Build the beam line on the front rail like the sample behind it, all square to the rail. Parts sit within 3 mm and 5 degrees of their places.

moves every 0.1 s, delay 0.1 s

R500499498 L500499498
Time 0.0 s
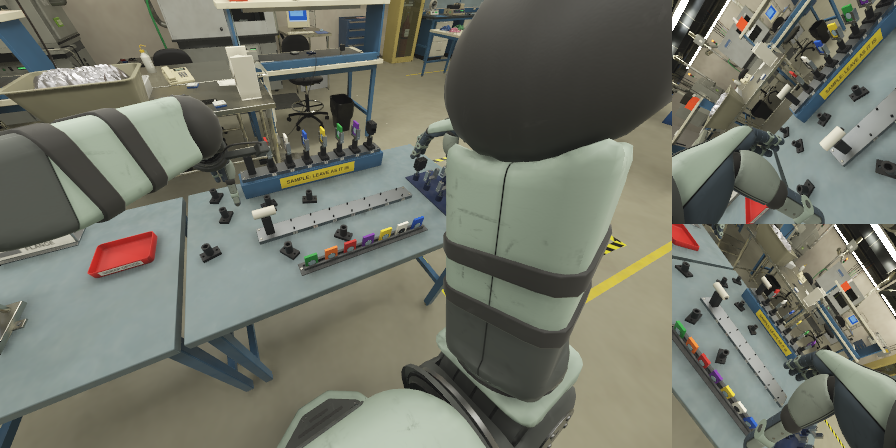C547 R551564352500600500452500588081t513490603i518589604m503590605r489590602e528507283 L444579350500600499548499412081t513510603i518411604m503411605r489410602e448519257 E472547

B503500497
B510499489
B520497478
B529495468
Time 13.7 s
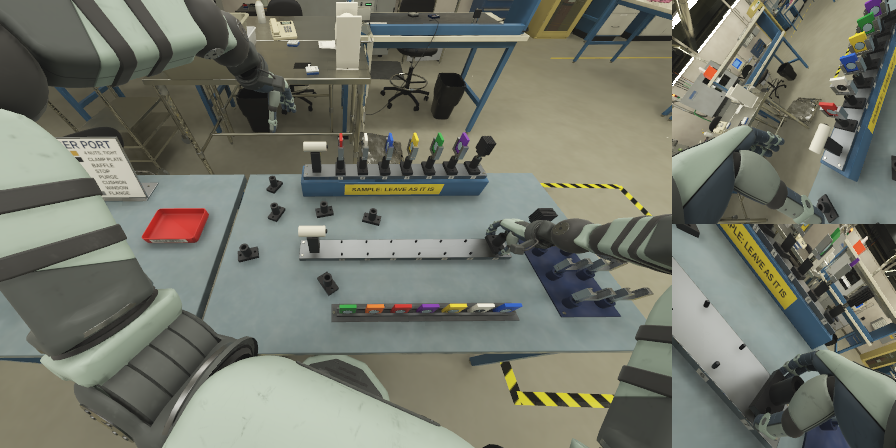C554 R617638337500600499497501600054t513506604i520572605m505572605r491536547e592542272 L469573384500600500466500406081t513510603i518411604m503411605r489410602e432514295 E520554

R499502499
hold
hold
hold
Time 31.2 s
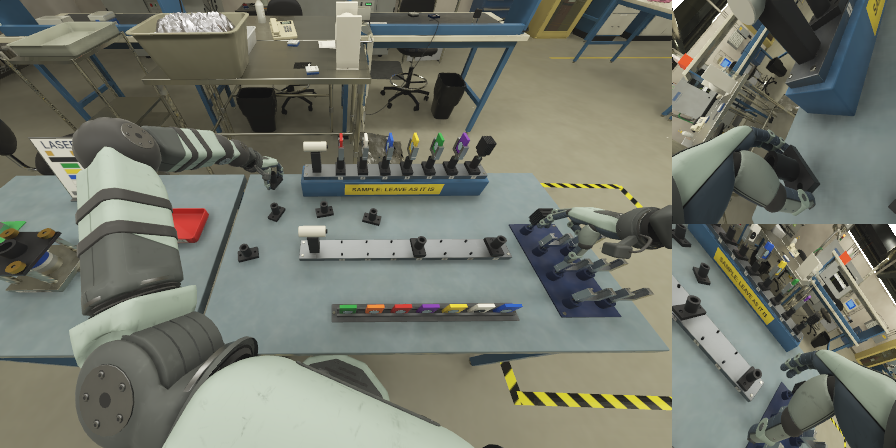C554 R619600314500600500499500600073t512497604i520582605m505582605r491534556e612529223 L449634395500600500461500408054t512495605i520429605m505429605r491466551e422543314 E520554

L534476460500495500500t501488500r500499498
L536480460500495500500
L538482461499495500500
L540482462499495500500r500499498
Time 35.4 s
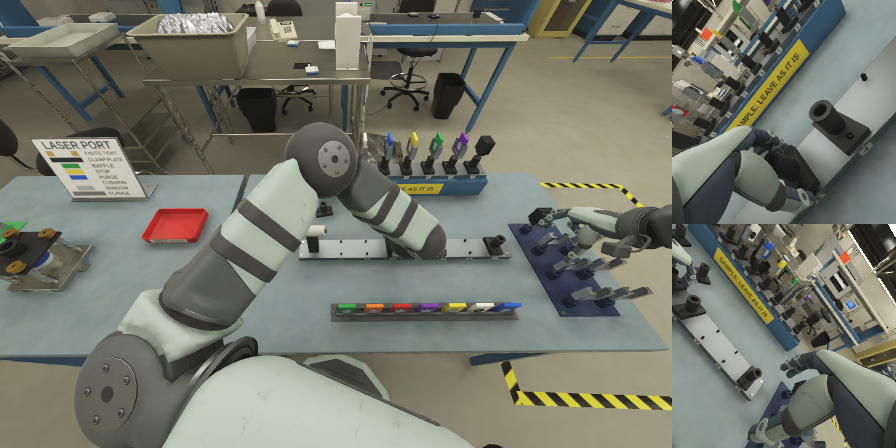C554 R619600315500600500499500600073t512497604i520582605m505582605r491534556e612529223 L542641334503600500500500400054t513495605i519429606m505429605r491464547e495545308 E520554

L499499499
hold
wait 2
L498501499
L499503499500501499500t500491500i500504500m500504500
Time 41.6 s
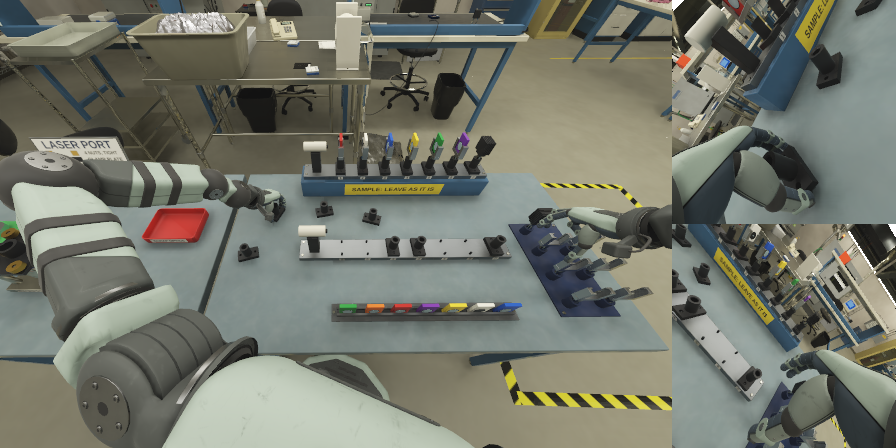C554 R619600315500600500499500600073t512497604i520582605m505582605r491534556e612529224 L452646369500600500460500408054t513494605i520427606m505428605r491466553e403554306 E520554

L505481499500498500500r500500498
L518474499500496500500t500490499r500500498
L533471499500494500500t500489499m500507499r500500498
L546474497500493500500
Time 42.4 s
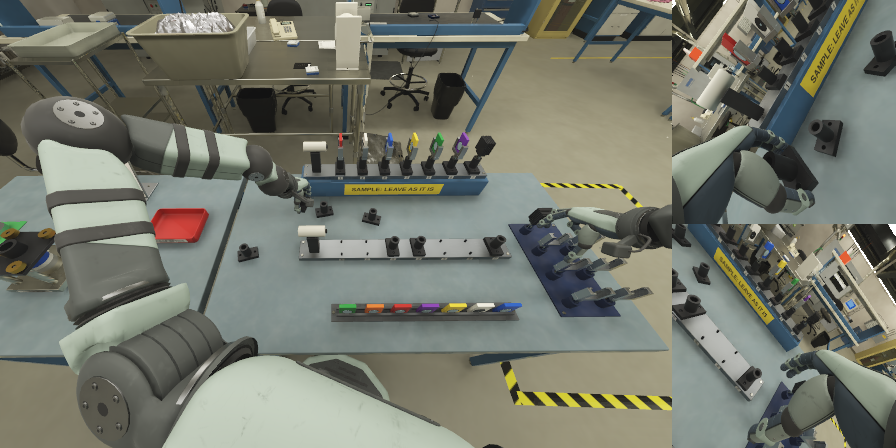C554 R619600315500600500499500600073t512497604i520582605m505582605r491534556e612529223 L481631366499600500475500403054t513494605i520427606m505428605r491466549e427539315 E520554

L551495478500493499500
L549496474500493499500
L547497471500493500500
L545498467500492500500
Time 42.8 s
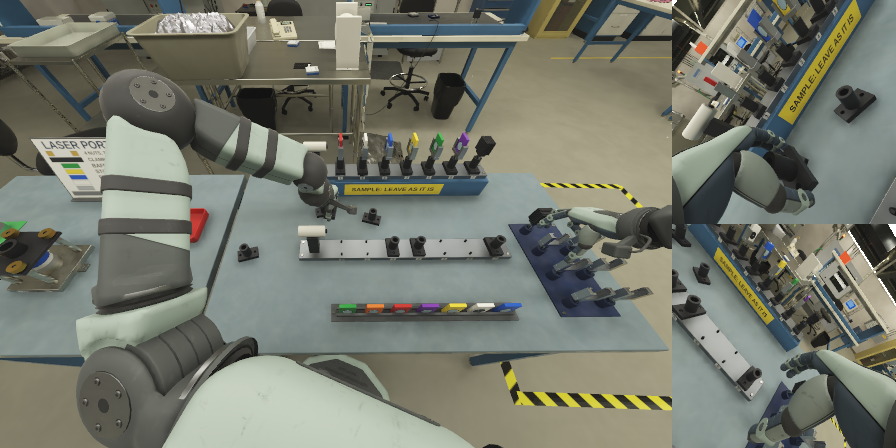C554 R619600315500600500499500600073t512497604i520582605m505582605r491534556e612529223 L502629355500600500485500401054t513494605i520428606m505428605r491465547e451534317 E520554

L542499464500492500500
L538502462500493500500e553502491
L535504461500493499500e549506490
L526508468500494499500
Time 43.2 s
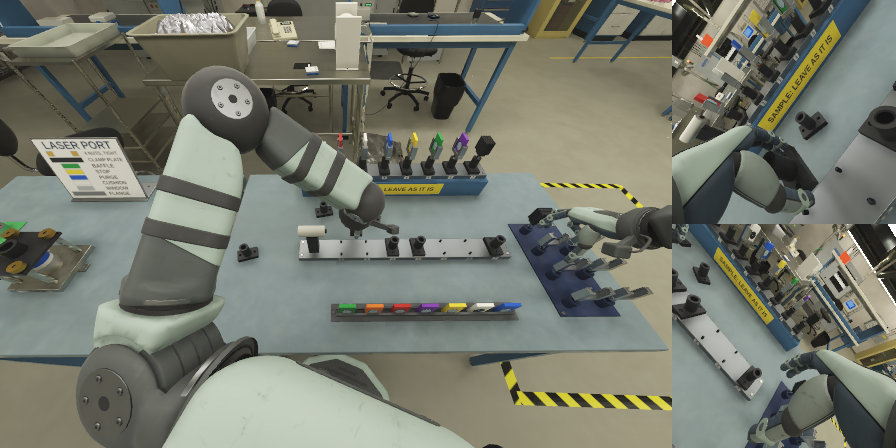C554 R619600315500600500499500600073t512497604i520582605m505582605r491534556e612529224 L519630340500600500496500400054t513494605i520427606m505428605r491465547e474534313 E520554

L516511477500496500500
L507510488500498500500
L501507496
L498505500
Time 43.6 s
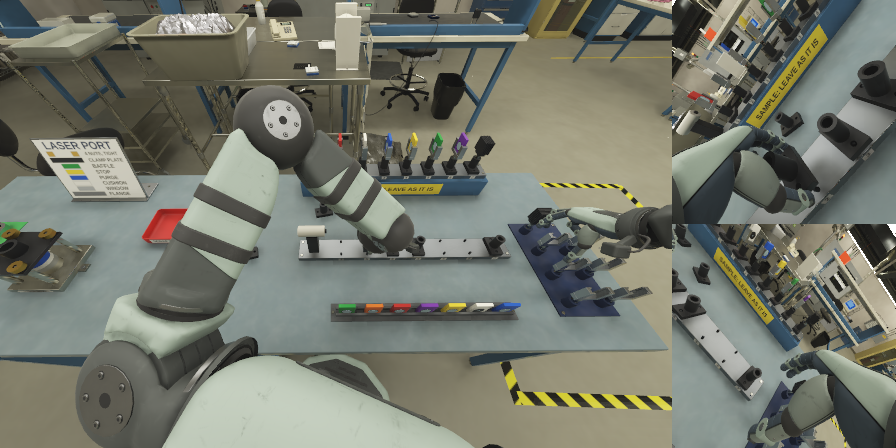C554 R619600315500600500499500600073t512497604i520582605m505582605r491534556e612529224 L524635334500600500500500400054t513494605i520428606m505428605r491465547e483537311 E520554

L498504500
hold
L499501499
hold
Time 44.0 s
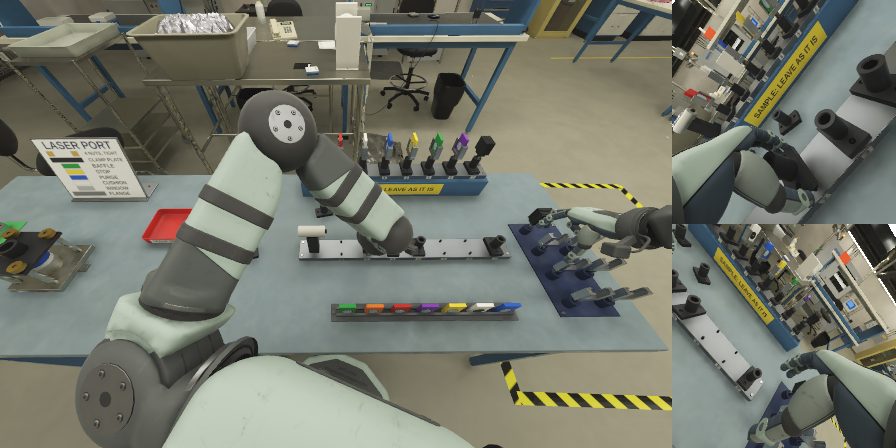C554 R619600315500600500499500600073t512497604i520582605m505582605r491534556e612529224 L524636334500600500500500400054t513494605i520428606m505428605r491465547e483538312 E520554

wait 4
L498499500
hold
hold
hold
L499505500
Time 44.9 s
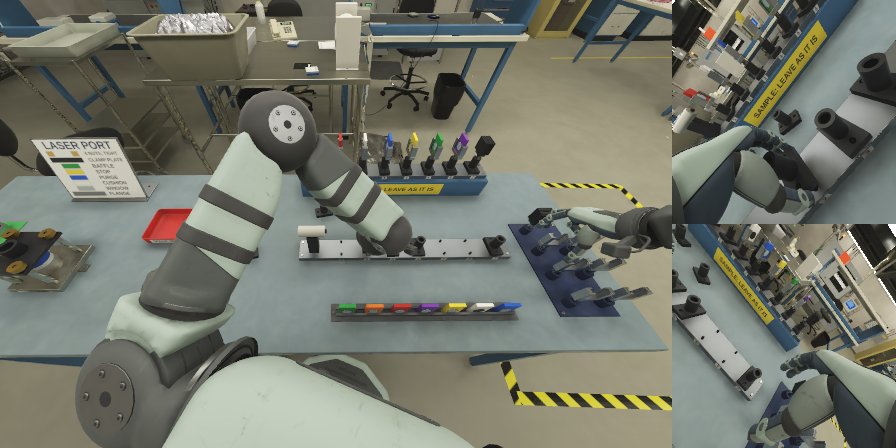C554 R619600315500600500499500600073t512497604i520582605m505582605r491534556e612529224 L524636334500600500499500400054t513494605i520428606m505428605r491465547e483538312 E520554

L499510500501500499500t501489500r500499500
L499511500
L499508500501500500500
L499504499
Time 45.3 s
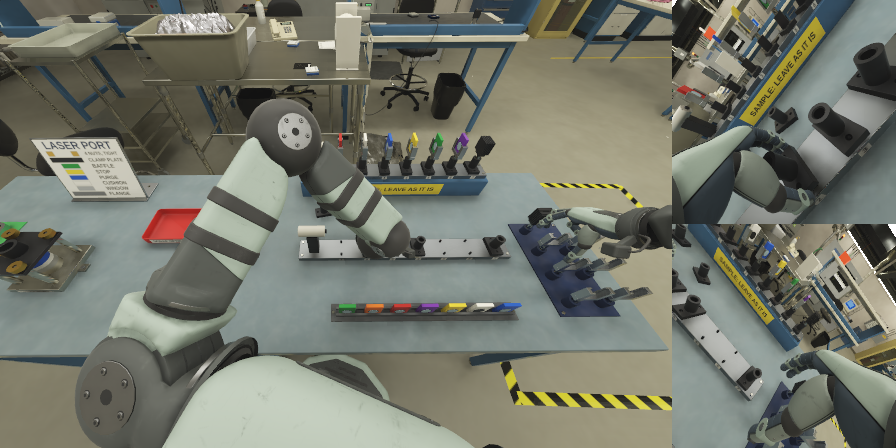C554 R619600315500600500499500600073t512497604i520582605m505582605r491534556e612529223 L524640334500600501499501400054t513494605i520428606m505428605r491464547e485541312 E520554

L499502499
hold
hold
hold
L498501499500500499500
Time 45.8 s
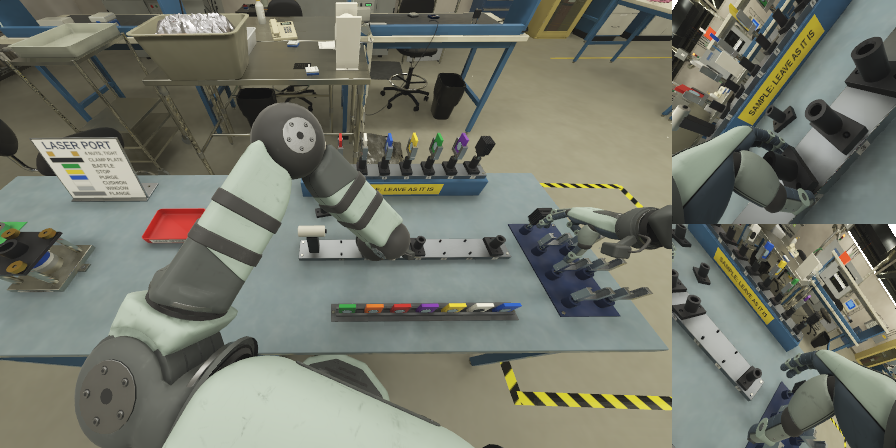C554 R619600315500600500499500600073t512497604i520582605m505582605r491534556e612529224 L524641334500600501499501400054t513494605i520428606m505428605r491464547e486542313 E520554

L498503499500501498500t501492500i500503500m500505500
L498504499t500497500i500501500m500502500
Lt500501500i500499500m500499500
hold
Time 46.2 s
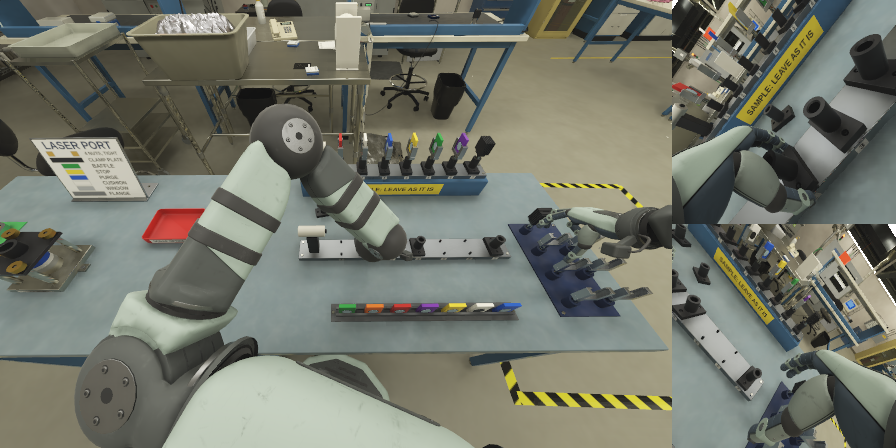C554 R619600315500600500499500600073t512497604i520582605m505582605r491534556e612529224 L524642334502600501499501400057t513496605i520426606m506427605r491464547e485542313 E520554

Lt500501500i500499500m500499500
Lt500501500i500499500m500499500
L499500500t500503500i500497500m500497500
Lt500506500i500493500m500492500r500501502
Lt499506500r500501504
Lr500501504
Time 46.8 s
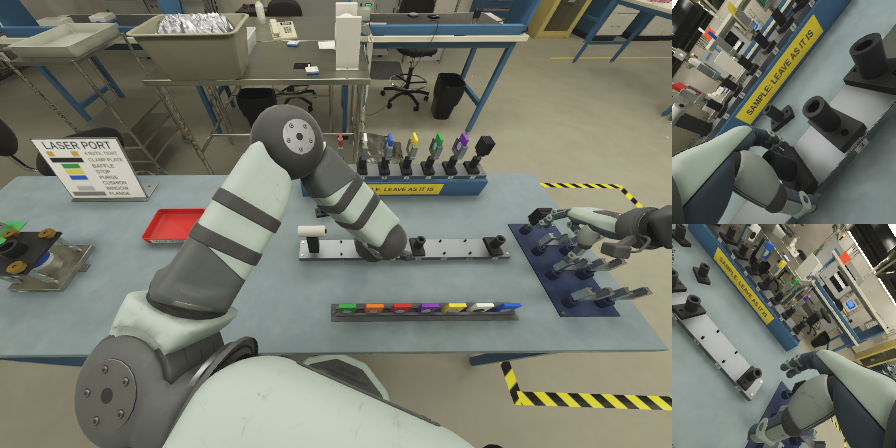C554 R619600315500600500499500600073t512497604i520582605m505582605r491534556e612529224 L524643334502600501499501400068t513501605i520420606m506420605r491465549e485542313 E520554

Li500498500r500501505
L499495499t500503500i500496500m500497500r500501504
L499487499t500503500r500501504
L494476499500504500500
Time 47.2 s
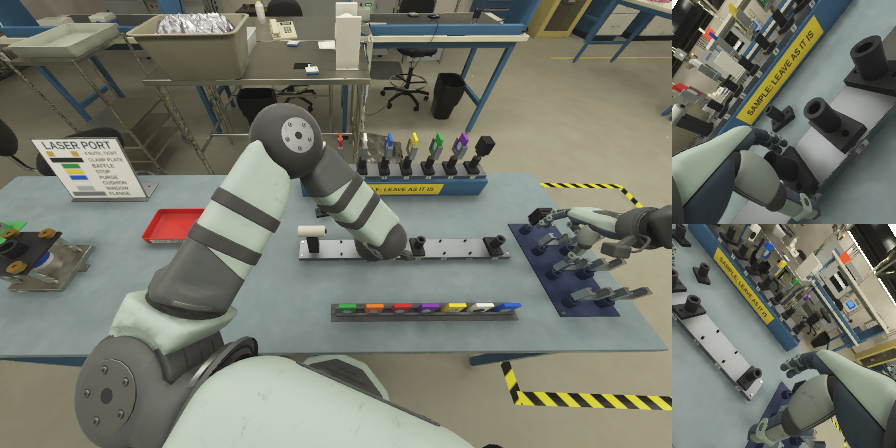C554 R619600315500600500499500600073t512497604i520582605m505582605r491534556e612529224 L524640334502600501499501400076t513505605i520416606m506417605r492466554e484541313 E520554

L485465498500511500500
L474461498500516500500
L462465498500517500500e433475502
L453472498500518500500e422485501
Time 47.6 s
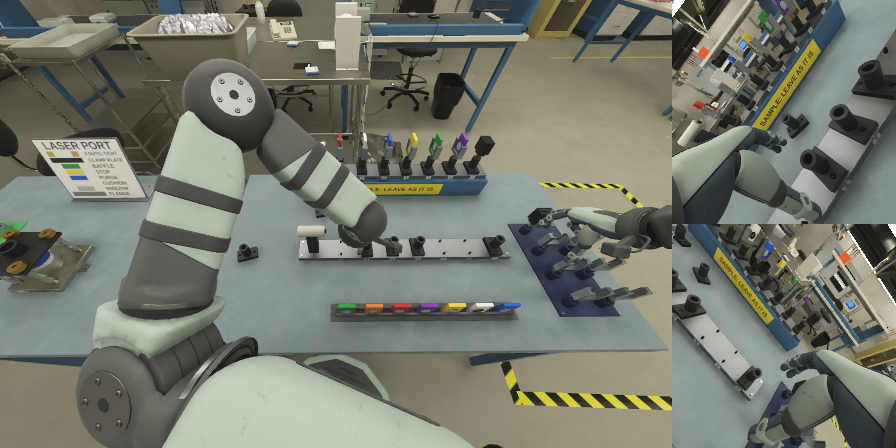C554 R619600315500600500499500600073t512497604i520582605m505582605r491534556e612529224 L514625334502600501478501402078t513506605i520415606m506416605r492466555e463528313 E520554

L450478498500518501500e414495497
L448482497500518501500
L447486497500518501500
L446488497500518500500
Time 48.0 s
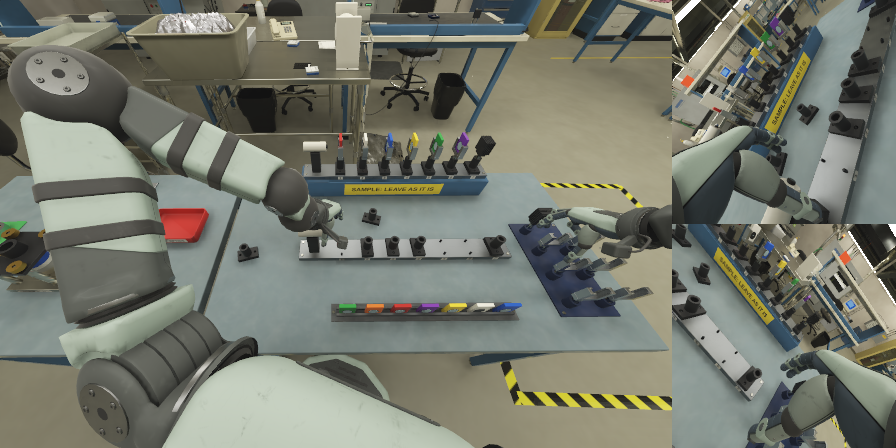C554 R619600315500600500499500600073t512497604i520582605m505582605r491534556e612529223 L493617333501600501453501412078t513506605i520415606m506416605r492466555e425530308 E520554

L445490497500518500500
L446492497500518501500
L448495497500518501500
L450497497500518501500
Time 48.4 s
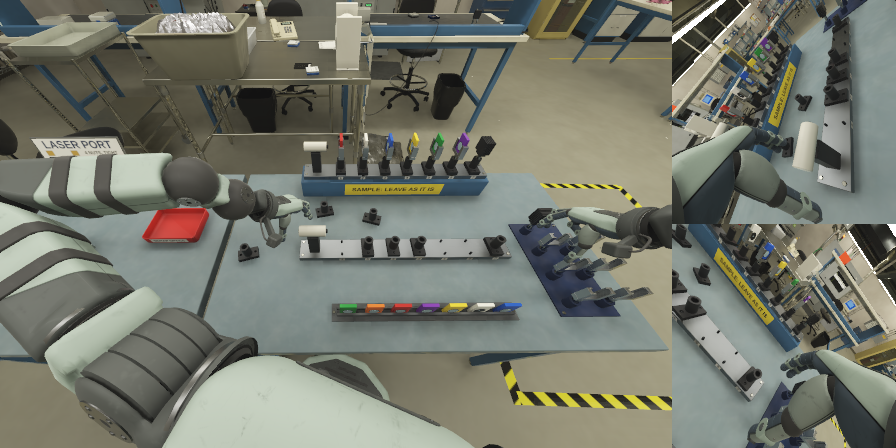C554 R619600315500600500499500600073t512497604i520582605m505582605r491534556e613529224 L470614332501600501432502427077t513506605i520415606m506416605r492466555e390557290 E520554

L449500497499518501500e477580470
L447506498499518501500e489560471
L443513497499518502500e492540468
L450520496500518501500e494519473
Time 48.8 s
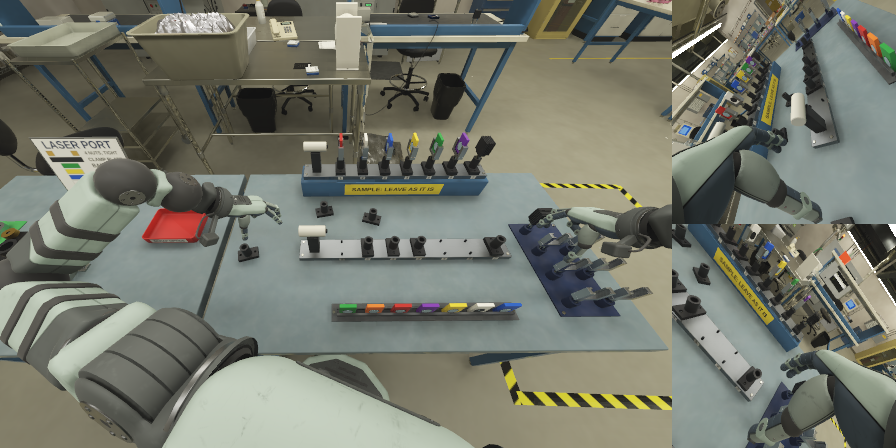C554 R619600315500600500499500600073t512497604i520582605m505582605r491534556e613529224 L449616331502600500415502448077t513506605i520415606m506416605r492466555e383585277 E520554

L459531497500518502500e495505479
L471535499501516502500e496497487
L484531500501512501500e497492494
L494521499500508501500
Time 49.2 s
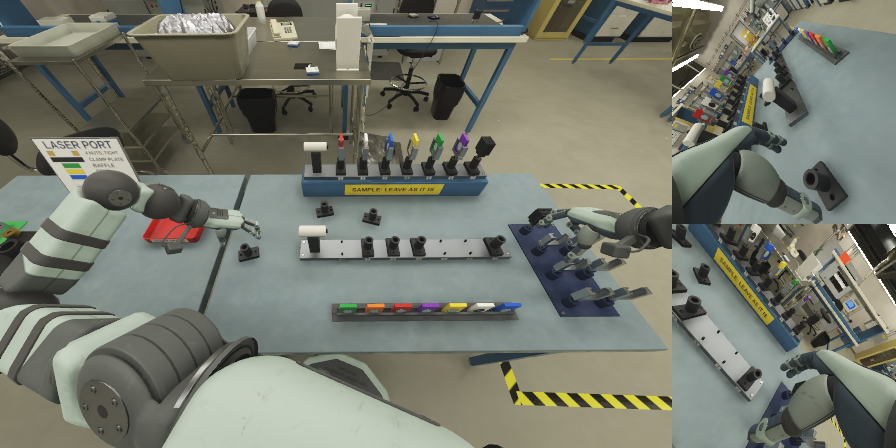C554 R619600315500600500499500600073t512497604i520582605m505582605r491534556e613529224 L436630331501600500405501468077t513506605i520415606m506416605r492466555e382585270 E520554

L498510499
hold
L500499499501500500500
hold
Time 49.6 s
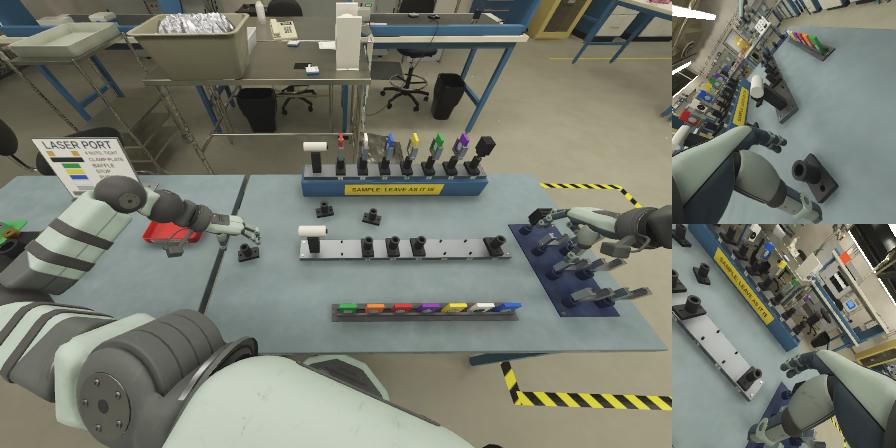C554 R619600315500600500499500600073t512497604i520582605m505582605r491534556e613529224 L435632331500600500404500472077t513506605i520415606m506416605r492466555e382585270 E520554

hold
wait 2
L502499499
hold
hold
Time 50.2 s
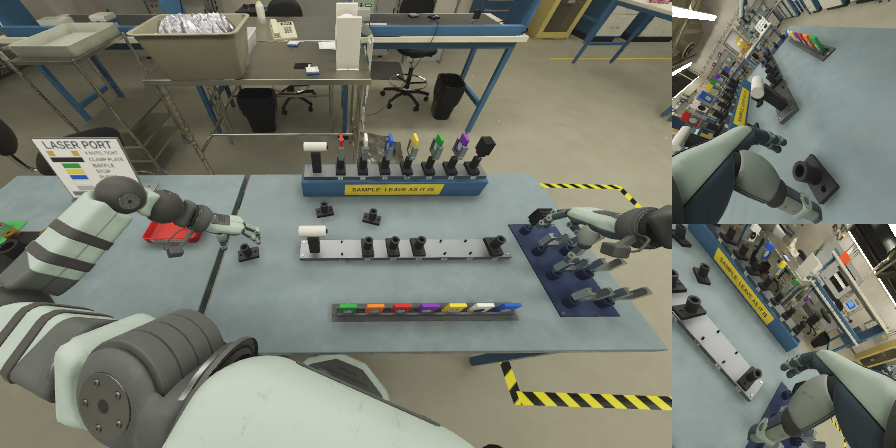C554 R619600315500600500499500600073t512497604i520582605m505582605r491534556e613529224 L436632331500600500404500472077t513506605i520415606m506416605r492466555e382585270 E520554

hold
L501509499
L502520499500501500500t500499500m500501500
L502526498t500496500i500504500m500505500
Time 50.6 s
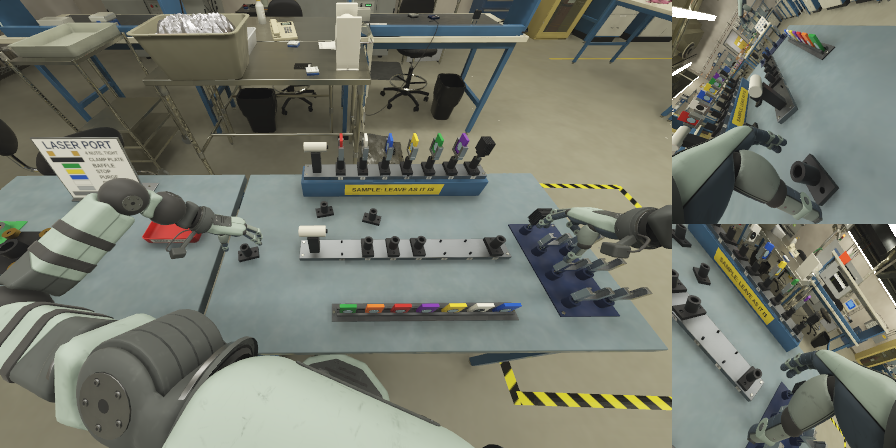C554 R619600315500600500499500600073t512497604i520582605m505582605r491534556e613529224 L436636331500600500404500472077t513505605i520415606m506416605r492466555e382585270 E520554

L501526498
L500519499500500501500t500496500m500504500
L500512499t500497500i500504500m500504500
L500506499t500497500m500505500
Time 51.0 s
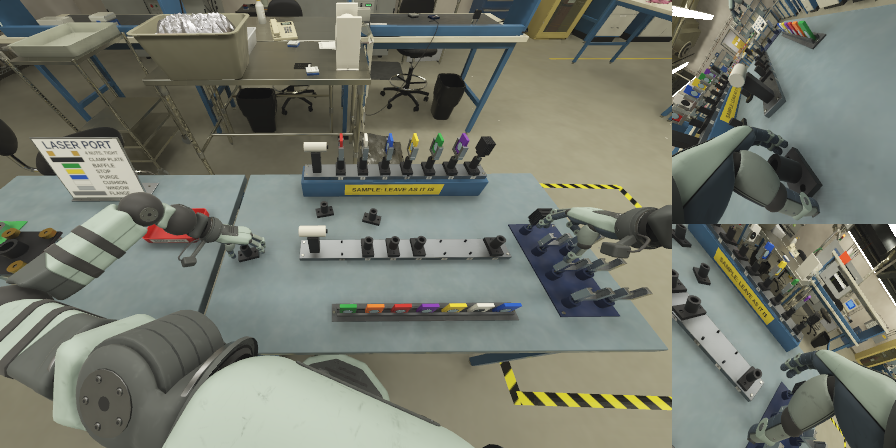C554 R619600315500600500499500600073t512497604i520582605m505582605r491534556e613529224 L437645331500600500404500473067t513501605i520420606m506422605r492466555e382585271 E520554

L500503499t500497500i500503500m500505500
Lt500497500i500503500
Lt500497500
Lt500497500i500503500
Lt500500499i500499500m500501500
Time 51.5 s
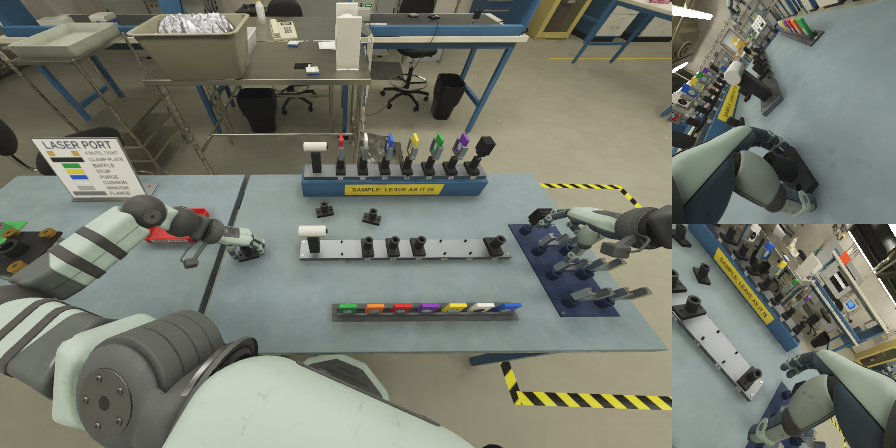C554 R619600315500600500499500600073t512497604i520582605m505582605r491534556e613529224 L437646331500600500404499473059t513497605i520424606m506426605r492466555e382585271 E520554

Lt500495500i500501500m500504500r500500499
Lt500491500i500504500m500507499r500500497
Lt500489500i500505500m500507499
L500493499500502500500t500489500i500505500m500508499
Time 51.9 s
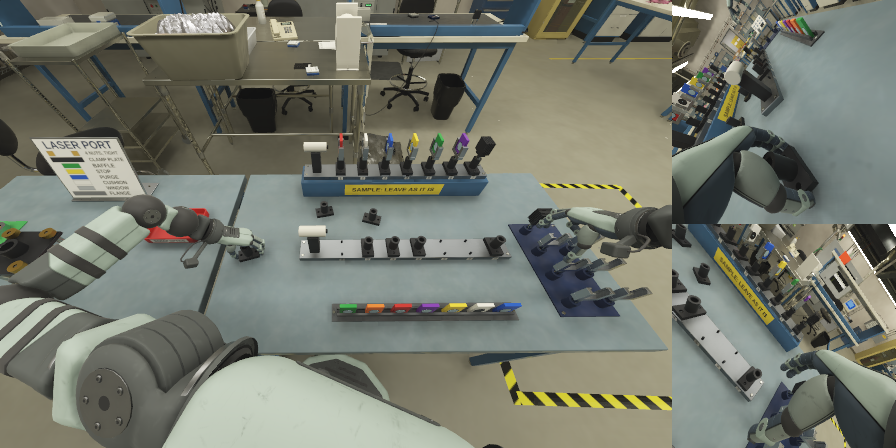C554 R619600315500600500499500600073t512497604i520582605m505582605r491534556e613529224 L437646331500600500404500473054t513494605i520427606m506428605r492466553e382585271 E520554

L501485499500504500500t500489500r500500498
L504475502500509500500i500504500r500500498
L509468505500514500500r500500498
L515466509500518500500r500500498
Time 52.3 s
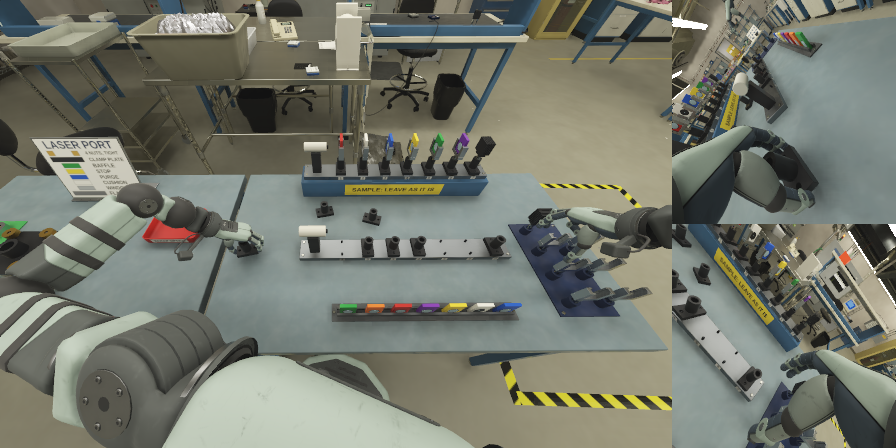C554 R619600315500600500499500600073t512497604i520582605m505582605r491534556e613529224 L438637332500600500401500485054t513494605i520427606m506428605r492466551e383581276 E520554

L520467511500519500500
L523470512500519500500r500499498
L526473513500519500500
L528475512500519500500
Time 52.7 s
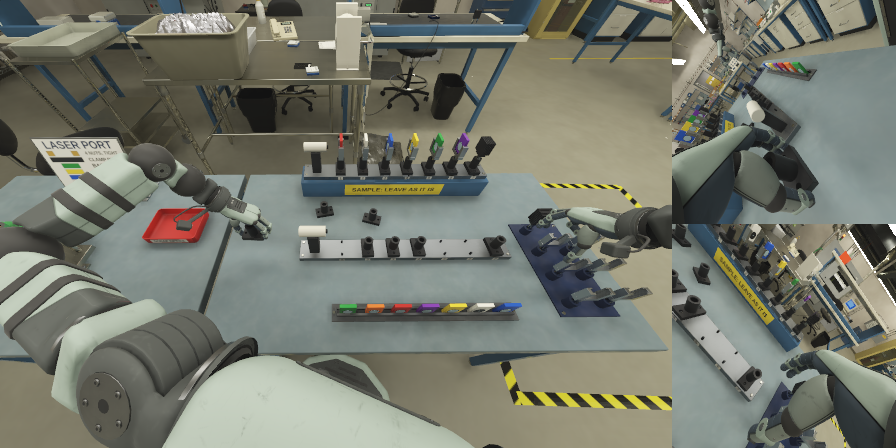C554 R619600315500600500499500600073t512497604i520582605m505582605r491534556e613529224 L448624337500600500401500514054t513494605i520428606m506428605r492465549e389567291 E520554

L530477511500519500500r500499498
L532478509500519500500
L533479508500519500500
L533480506500519500500
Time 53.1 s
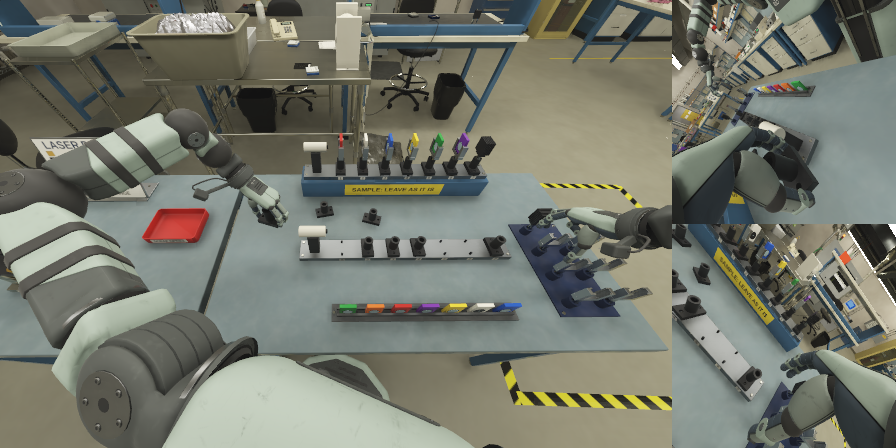C554 R619600315500600500499500600073t512497604i520582605m505582605r491534556e613529224 L461615342499600500409500541054t513494605i520428606m506428605r492464547e402555305 E520554

L534481504500519499500
L535483501501519499500
L536484498501519500500
L536487496500519500500
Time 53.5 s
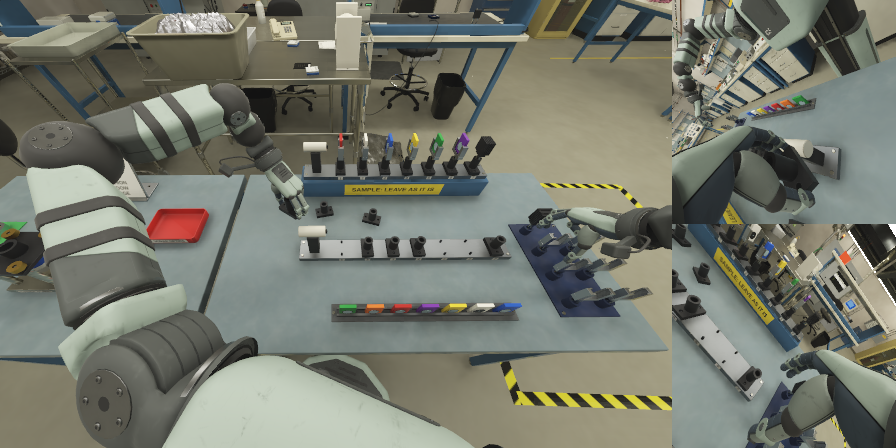C554 R619600315500600500499500600073t512497604i520582605m505582605r491534556e612529223 L476608343500600500424500565054t513494605i520428606m506428605r492464547e419545313 E520554

L537490493500518500500
L536496491500518500500e544482507
L535502489500519500500e543483504
L532510487501519500500e541489503
